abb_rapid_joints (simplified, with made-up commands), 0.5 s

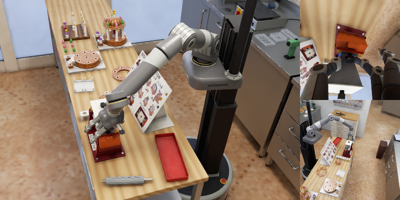R joints -54 55 -20 68 -27 77 -1, 609 373 190, 15 -35 -93, 92 40 0, 23, tips 0 -25 175, 30 97 176, 0 21 177, -30 95 176. Torso joints 897. Base. Camera 624 1539 1333, -14 -76 -64, -99 13 5
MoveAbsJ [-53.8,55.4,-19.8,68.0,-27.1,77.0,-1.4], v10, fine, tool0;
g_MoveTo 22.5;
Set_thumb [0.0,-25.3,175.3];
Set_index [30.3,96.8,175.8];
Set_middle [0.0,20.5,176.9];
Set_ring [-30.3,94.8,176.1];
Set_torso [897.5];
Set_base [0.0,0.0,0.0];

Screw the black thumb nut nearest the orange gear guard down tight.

MoveAbsJ [-52.3,60.4,-22.1,58.5,-25.6,89.6,6.2], v80, fine, tool0;
g_MoveTo 7.5;
Set_thumb [0.0,-7.1,168.4];
Set_index [30.3,96.7,175.9];
Set_middle [0.0,-6.9,165.3];
Set_ring [-30.3,94.6,176.1];
